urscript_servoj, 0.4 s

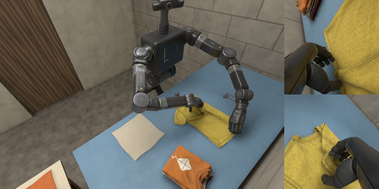R joints 68 41 -93 106 97 -44 -46, 350 -42 840, -2 8 -100, -15 99 8, 48, tips 15 15 124, 21 78 125, 4 78 126, -12 78 122, -27 80 109. L joints 76 13 -95 50 102 -39 -64, 627 21 834, 33 10 -94, -9 99 7, 47, tips 15 -15 125, 21 -78 125, 4 -78 125, -12 -78 121, -28 -81 109. Torso joints 324. Base. Camera 756 -721 1712, -61 39 -69, 61 79 -9
servoj([1.1871, 0.7114, -1.6300, 1.8465, 1.6920, -0.7725, -0.7993]) # right
rq_move(129) # right
set_thumb([0.015, 0.015, 0.124]) # right
set_index([0.021, 0.078, 0.125]) # right
set_middle([0.004, 0.078, 0.126]) # right
set_ring([-0.012, 0.078, 0.122]) # right
set_little([-0.027, 0.080, 0.109]) # right
servoj([1.3230, 0.2211, -1.6610, 0.8763, 1.7848, -0.6857, -1.1145]) # left
rq_move(129) # left
set_thumb([0.015, -0.015, 0.125]) # left
set_index([0.021, -0.078, 0.125]) # left
set_middle([0.004, -0.078, 0.125]) # left
set_ring([-0.012, -0.078, 0.121]) # left
set_little([-0.028, -0.081, 0.109]) # left
set_torso([0.324])
set_base([0.000, 0.000, 0.0000])

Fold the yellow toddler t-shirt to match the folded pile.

servoj([1.2727, 0.7181, -1.6949, 1.9020, 1.5273, -0.8538, -0.5837]) # right
set_index([0.021, 0.078, 0.126]) # right
set_ring([-0.013, 0.078, 0.122]) # right
servoj([1.2755, 0.2347, -1.6209, 0.9057, 1.8600, -0.5728, -1.1396]) # left
rq_move(130) # left
set_thumb([0.015, -0.015, 0.124]) # left
set_middle([0.004, -0.078, 0.126]) # left
